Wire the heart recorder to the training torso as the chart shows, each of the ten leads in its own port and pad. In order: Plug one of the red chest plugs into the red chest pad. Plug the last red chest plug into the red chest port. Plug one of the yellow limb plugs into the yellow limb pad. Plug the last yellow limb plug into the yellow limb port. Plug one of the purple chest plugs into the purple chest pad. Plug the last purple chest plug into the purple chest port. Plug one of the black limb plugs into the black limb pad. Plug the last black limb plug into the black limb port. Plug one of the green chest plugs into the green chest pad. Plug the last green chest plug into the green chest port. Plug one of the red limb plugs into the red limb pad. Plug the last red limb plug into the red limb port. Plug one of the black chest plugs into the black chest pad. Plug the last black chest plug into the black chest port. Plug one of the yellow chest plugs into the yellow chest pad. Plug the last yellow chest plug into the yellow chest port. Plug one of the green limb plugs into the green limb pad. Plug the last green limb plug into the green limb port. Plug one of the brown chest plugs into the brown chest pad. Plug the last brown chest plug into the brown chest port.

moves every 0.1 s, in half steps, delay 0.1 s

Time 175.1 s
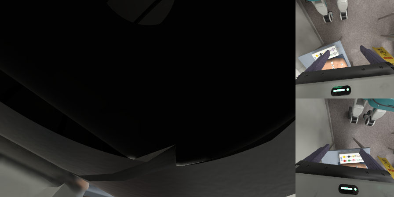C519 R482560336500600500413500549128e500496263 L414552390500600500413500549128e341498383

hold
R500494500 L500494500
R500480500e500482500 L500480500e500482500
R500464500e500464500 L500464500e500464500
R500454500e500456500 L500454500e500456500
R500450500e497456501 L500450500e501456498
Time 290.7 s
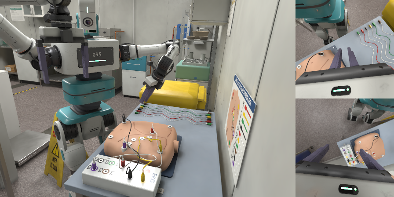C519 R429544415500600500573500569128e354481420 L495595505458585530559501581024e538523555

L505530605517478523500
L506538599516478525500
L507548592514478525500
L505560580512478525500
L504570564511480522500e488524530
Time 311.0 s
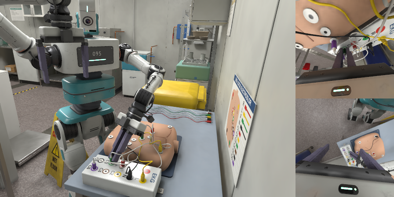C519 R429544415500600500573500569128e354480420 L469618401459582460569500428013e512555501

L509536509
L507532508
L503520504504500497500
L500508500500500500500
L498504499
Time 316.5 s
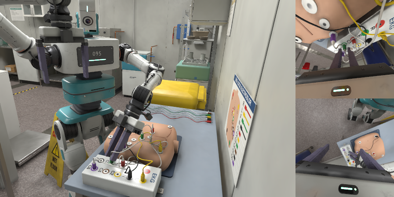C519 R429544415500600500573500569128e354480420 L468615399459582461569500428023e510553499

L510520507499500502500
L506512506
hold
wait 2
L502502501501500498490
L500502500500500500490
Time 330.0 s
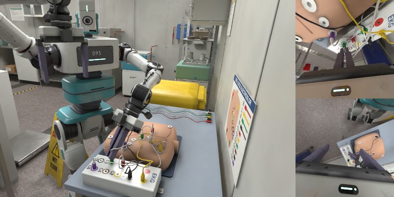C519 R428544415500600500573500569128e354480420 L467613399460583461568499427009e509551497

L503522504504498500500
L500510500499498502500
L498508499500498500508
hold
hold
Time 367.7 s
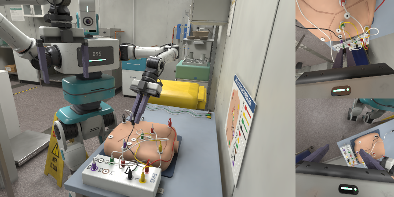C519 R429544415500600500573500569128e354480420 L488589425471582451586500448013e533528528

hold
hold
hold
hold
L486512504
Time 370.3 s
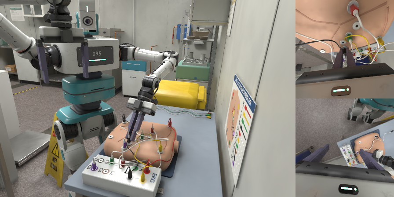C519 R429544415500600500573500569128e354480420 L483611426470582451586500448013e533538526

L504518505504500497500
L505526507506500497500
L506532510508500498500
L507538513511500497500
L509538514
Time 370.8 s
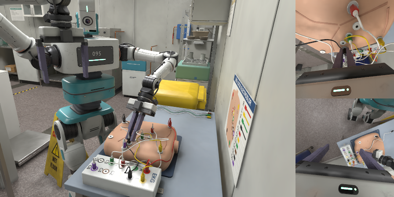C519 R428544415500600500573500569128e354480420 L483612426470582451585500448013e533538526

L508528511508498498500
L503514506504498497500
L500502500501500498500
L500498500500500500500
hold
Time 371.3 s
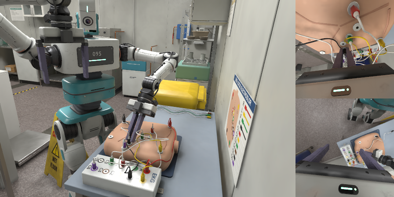C519 R429544415500600500573500569128e354480420 L483613426470582451585500448013e533539526

hold
hold
L500498500500500500511
hold
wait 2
L501496503
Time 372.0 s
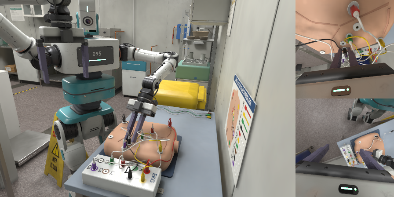C519 R429544415500600500573500569128e354480420 L483612426470582451586500448024e533539526

L508472511
L515446524504498497500e511460522
L518428535515494492500e506436514
L518426543525488488500e495426497
L515446560531486485500
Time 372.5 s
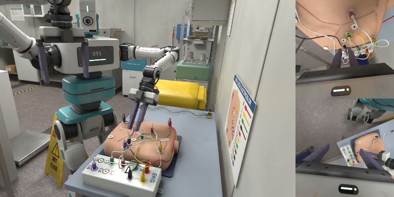C519 R429544415500600500573500569128e354480420 L486602431474585454587500450024e534531529

L513470582534486484500
L512484593534486484500
L511494594533486486500
L511498594534484487500e493460505
L511498594536484488500
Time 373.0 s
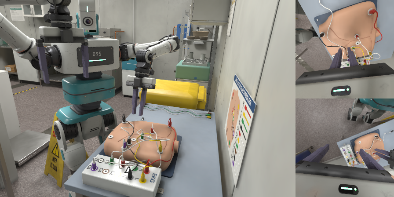C519 R429544415500600500573500569128e354480420 L490593452491597478593500462024e533516531

L508498595536486488500
L508502595537486490500
L509504593536484492500
L509506593536484492500
L509510593538486493500e497496496
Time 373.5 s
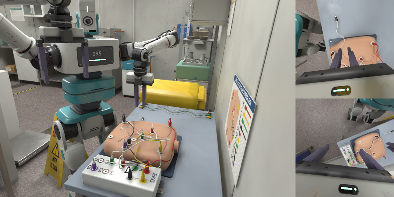C519 R429544415500600500573500569128e354480420 L492593480503599513598500478024e531510532

L509518593538486493500e498500495
L507528588537486495500e503512495
L507538583536486497500e505524491
L508550574536484497500
L506562565536484497500
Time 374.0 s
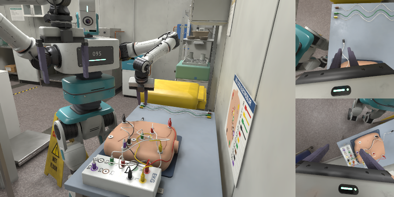C519 R429544415500600500573500569128e354480420 L495600505503588547600500492024e532512532

L505572550535486498500
L504578534532488499500
L501570519523490499500
L500556509513494500500e490542472
L501530503504498500500
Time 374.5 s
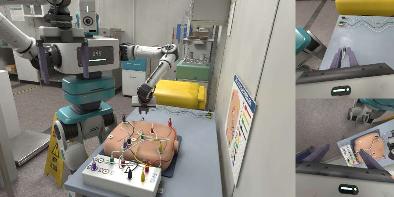C519 R429544415500600500573500569128e354480420 L496619515497571570600500504024e531529522

hold
hold
hold
hold
L498518517500512500505
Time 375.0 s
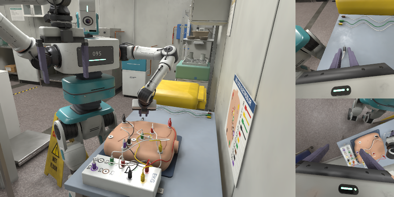C519 R429544415500600500573500569128e354480420 L496622515497571571600500505024e530531520

L495536531500524500500
L493538530500522500500
L497532519500516500500
L498528508
L498522504e501520503
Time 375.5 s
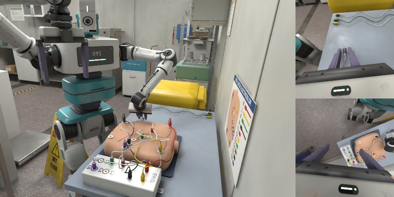C519 R429544415500600500573500569128e354480420 L495630521508571570599500489029e529535518

L499512502500500500500e503514506
hold
hold
hold
L502504501500500500470
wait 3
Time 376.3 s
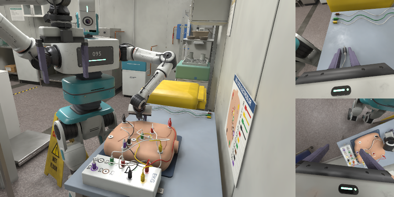C519 R429544415500600500573500569128e354480420 L494632522508570571599500489029e529538518

hold
hold
L500488500497500501500
L498458499495500502500
L498428495488500501500
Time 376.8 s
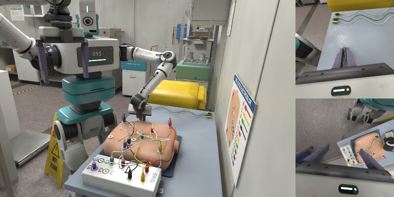C519 R429544415500600500573500569128e354480420 L494631522508571570599500488013e529538518

L495408488481498501500
L492400477476498503500
L490400468473498504500e508422552
L486406454473498504500e501430541
L481414438473498504500e495442527
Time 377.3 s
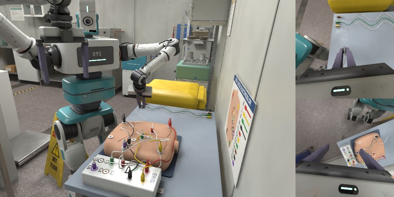C519 R429544415500600500573500569128e354480420 L493607517506584554599500489013e533519531

L475424423473498504500e489454508
L470436411470498505500e485460494
L469452402469498504500
L468464394469498504500
L466476391469498504500
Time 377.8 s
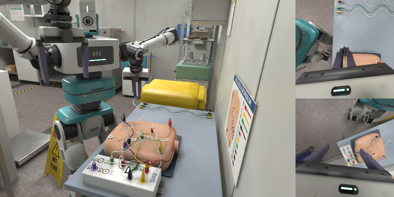C519 R429544415500600500573500569128e354480420 L486587495503596529600500491013e530506532

L465486388467498503500
L465494388467498503500e479494459
L465500388467498503500e477496458
L464502385467498503500e477502458
L464502385467498503500e477506458
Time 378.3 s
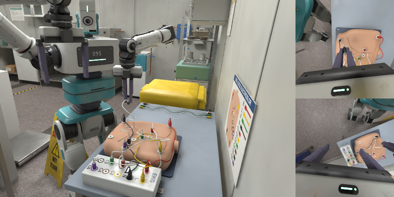C519 R429544415500600500573500569128e354480420 L476583464500600500600500493013e524504521

L465502388467498503500e476506460
L465502388467498503500
L466502386467498503500
L466502386465498502500
L465504388465498502500e468514458
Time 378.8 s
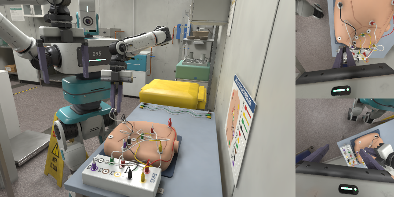C519 R429544415500600500573500569128e354480420 L467583436499596473600500495013e517507508

L466510391467498503500e465518456
L473534406468498501500
L483570434468498501500
L490592460468498501500
L494598481472498501500
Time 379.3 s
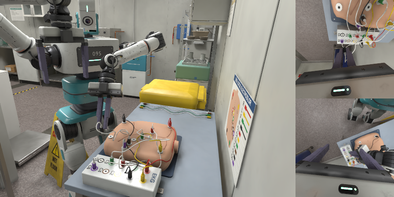C519 R429544415500600500573500569128e354480420 L459591406499582443600500497013e509514497

L497588494478500502500
L498572499486500501500e507564499
L499548502491500500500
L499520502
L502504501
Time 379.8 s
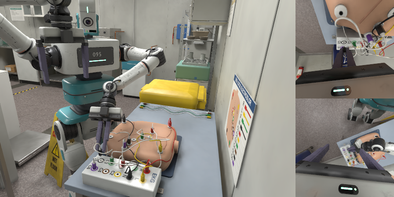C519 R429544415500600500573500569128e354481420 L457612404498571429600500498013e511533496

hold
hold
L501510503
L501520503
L502518501
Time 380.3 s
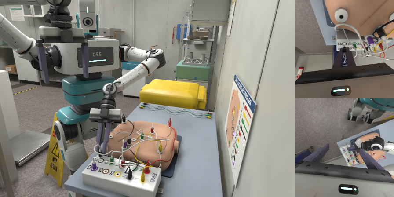C519 R429544415500600500573500569128e354481420 L458614404498571429600500498013e511534496

L500512500
L502512501
L502514501503498499500
L502514501
hold
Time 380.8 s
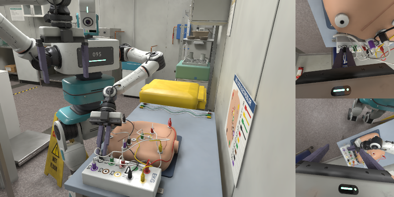C519 R429544415500600500573500569128e354481420 L458616404499571429600500498013e510537496

hold
L503518504504500500500
L504524505
L505532507507498499500
L507536508509498500500
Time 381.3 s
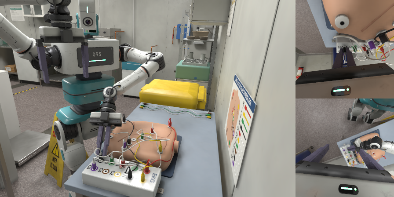C519 R429544415500600500573500569128e354481420 L458617404499570429600500498013e511537496

L507532508
L507528508
L504514505505498498500e492492494
L502502501503500499500
L500500500501500498500
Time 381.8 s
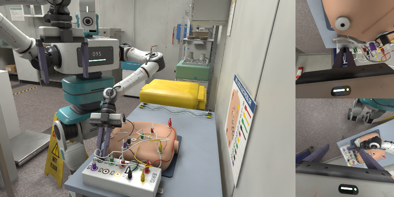C519 R429544415500600500573500569128e354480420 L458618404498570429600500498013e510538496

L502498501
L502498501500500500500
hold
hold
L502498501500500500511
hold
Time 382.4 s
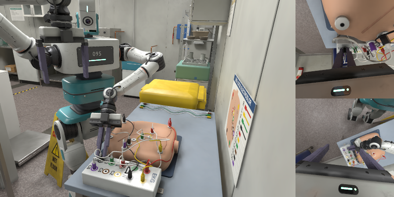C519 R429544415500600500573500569128e354480420 L458618404498571429600500498013e510537495

hold
hold
L499496502
L499476515
L499452531
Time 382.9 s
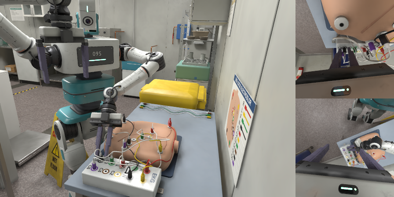C519 R429544415500600500573500569128e354480420 L458618404498571429600500498024e511537496

L502428539503502499500e521440520
L506416544505504498500e522418527
L528428554509508500500e534424548
L552452564512512499500e548434571
L567470570512514499500e549440583
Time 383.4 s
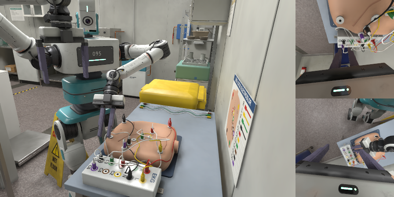C519 R429544415500600500573500569128e354480420 L460599416497573432600500495024e518521504

L574484574514514499500
L577490576517516498500
L579492577520518497500
L580494575520520497500
L580496575521522495500
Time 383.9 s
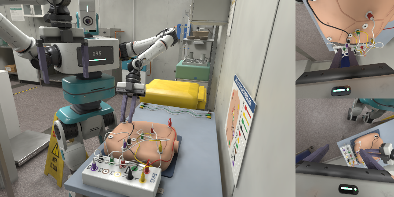C519 R429544415500600500573500569128e354480420 L478594434490581442598500482024e529507528

L580498575522522493500
L580498575523524492500e517510570
L582498576523526492500e511510560
L582498576524526490500
L582500576525526488500
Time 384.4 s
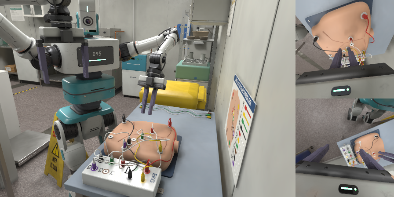C519 R429544415500600500573500569128e354480420 L502593457484592463591500459024e534507550

L580502575524526485500
L578502571522528485500e499498522
L577500568522528485500e498492517
L575502567523526483500
L571502566521526482500e503512520
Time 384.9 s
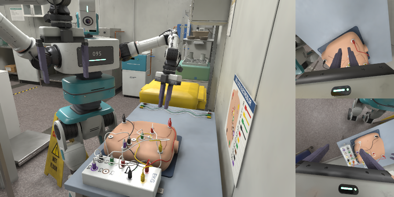C519 R429544415500600500573500569128e354480420 L523592477489599487578500437024e535508559

L570502565519526481500
L569504562518526480500
L567504561516528479500
L564504559516528479500e502518530
L562506558515526476500
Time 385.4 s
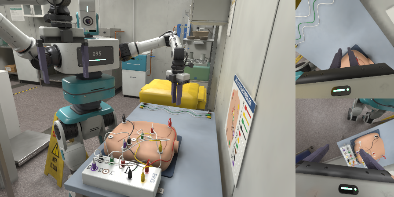C519 R429544415500600500573500569128e354480420 L542593494506600504559500419024e535511565

L562508558513526475500
L560508557512526477500e497524544
L559510555511526476500e495530547
L558512554509526475500e491530550
L556512553509526475500e488538560
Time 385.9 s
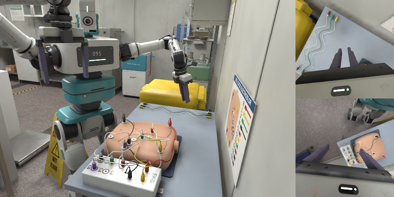C519 R429544415500600500573500569128e354480420 L559595510530595511536500407024e534518576

L556514553506526476500
L557518551504526475500
L555520550504526475500
L551522548503526474500
L550526547501526473500
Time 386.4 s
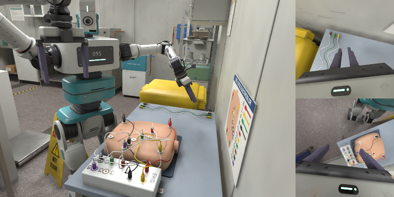C519 R429544415500600500573500569128e354480420 L575600525553585506512500401024e528528594

L549530544501526473500
L546536541500526475500
L543540539498526474500e455520551
L537548536496526473500e466506538
L531554528494526477500e482494520
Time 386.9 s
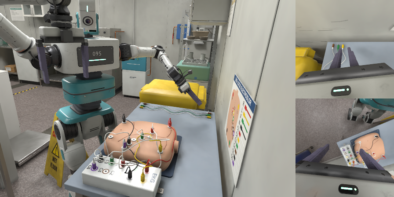C519 R429544415500600500573500569128e354480420 L588609537572569490486500401024e516537610

L518554517496520482500e499494502
L508546506495512488500e510496490
L502528501497506494500
hold
hold
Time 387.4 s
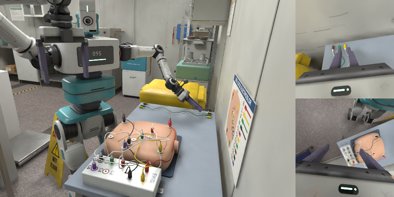C519 R429544415500600500573500569128e354480420 L592622541578557476471500404024e515536611

hold
hold
L530504491
L558510481
L564518478
